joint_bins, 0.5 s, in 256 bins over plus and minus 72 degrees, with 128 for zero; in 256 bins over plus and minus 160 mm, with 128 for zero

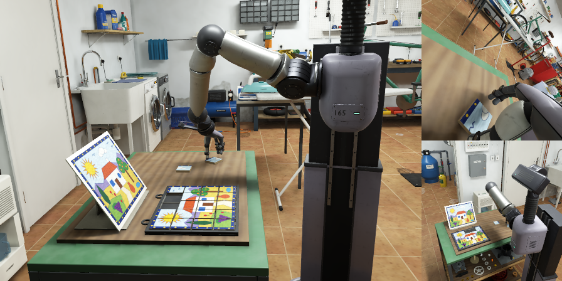R joints 141 48 -77 115 -8 -28 123, -37 -471 844, 0 0 -100, -94 34 0, 63, tips 13 2 105, 20 77 106, 6 77 105, -8 34 55. Torso joints 771. Base. Camera 1198 -40 1266, -91 -32 -27, -33 94 -4

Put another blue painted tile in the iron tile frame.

124 131 132 126 128 130 130 201 128 128 128 128 128 128 128 128 128 128 128 128 128 128 128 128
